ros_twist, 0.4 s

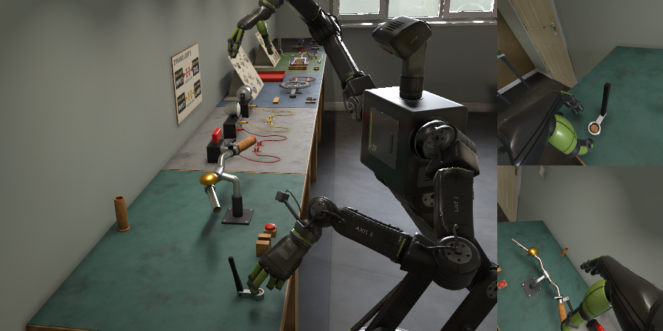R 404 -280 517, 0 0 -100, 100 0 0, 96, tips 15 -12 123, 21 106 124, 4 106 125, -13 107 122, -28 104 102. L 531 245 62, 22 -34 -91, -83 -55 0, 55, tips 15 -11 124, 23 -81 125, 7 -82 125, -10 -40 66, -21 -39 60. Base. Camera 790 1208 765, -22 -90 -37, -97 25 -4

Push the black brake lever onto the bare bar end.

right_twist: {linear: {x: 0.000, y: 0.000, z: 0.000}, angular: {x: 0.00, y: 0.00, z: 0.00}}
right_gripper: {position: 0.096}
right_thumb: {thumb_x: 0.000, thumb_y: 0.000, thumb_z: 0.000}
right_index: {index_x: 0.000, index_y: 0.000, index_z: 0.000}
right_middle: {middle_x: 0.000, middle_y: 0.000, middle_z: 0.000}
right_ring: {ring_x: 0.000, ring_y: 0.000, ring_z: 0.000}
right_little: {little_x: 0.000, little_y: 0.000, little_z: 0.000}
left_twist: {linear: {x: 0.022, y: -0.039, z: -0.095}, angular: {x: 0.02, y: 0.00, z: -0.02}}
left_gripper: {position: 0.045}
left_thumb: {thumb_x: 0.000, thumb_y: -0.010, thumb_z: 0.000}
left_index: {index_x: 0.000, index_y: 0.008, index_z: 0.000}
left_middle: {middle_x: 0.000, middle_y: -0.002, middle_z: 0.000}
left_ring: {ring_x: 0.000, ring_y: 0.000, ring_z: 0.000}
left_little: {little_x: 0.000, little_y: 0.000, little_z: 0.000}
cmd_vel: {linear: {x: 0.000, y: 0.000}, angular: {z: 0.000}}
